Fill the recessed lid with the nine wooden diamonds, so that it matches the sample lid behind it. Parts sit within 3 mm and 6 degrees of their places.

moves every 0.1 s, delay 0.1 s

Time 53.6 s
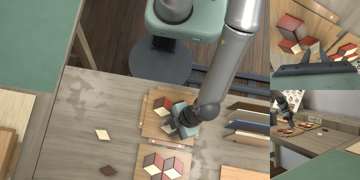C574 R531741282464592488532500405033e567624352

R500504500
R500503500
R500503500
hold
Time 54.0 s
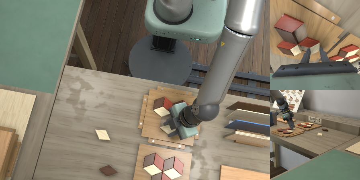C574 R531743282464592488532500405033e567625351

hold
R500501500500500500510
hold
hold
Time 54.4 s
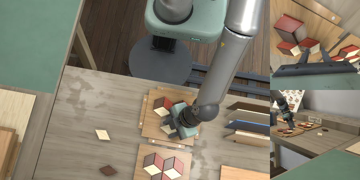C574 R531743282464592488532500405043e567625351

hold
R499490499
R495480496500500500507
R481481487
R465488477
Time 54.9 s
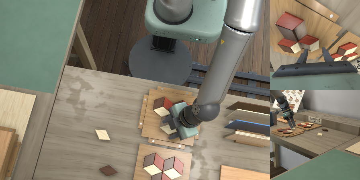C574 R530739281464592488532500405050e566623353

R455495471500499501500
R452498469
R453501468
R453501468499500501500
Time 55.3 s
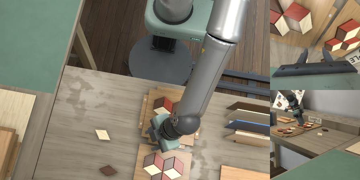C574 R512735269463592487533500406050e556627345

R453501468499499502500
R452501468
R453502469499500501500
R456502472499500501500
